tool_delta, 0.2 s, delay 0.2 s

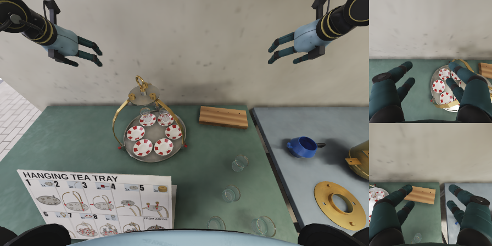R 330 219 452, -1 76 64, 100 0 2, 68, tips 19 -42 131, 19 42 131, -19 42 131, -19 -42 131. L -329 229 452, 0 76 65, 100 0 1, 68, tips 18 42 131, 19 -42 131, -19 -40 131, -19 41 132. Base. Head 0 52. Camera 637, 0 79 61, 100 0 0

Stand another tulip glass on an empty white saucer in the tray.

R471486512530501467501t500500500i500500500m500500500r500500500 L500501499500500500499t500500500i500500500m500499500r500500500 B500500500
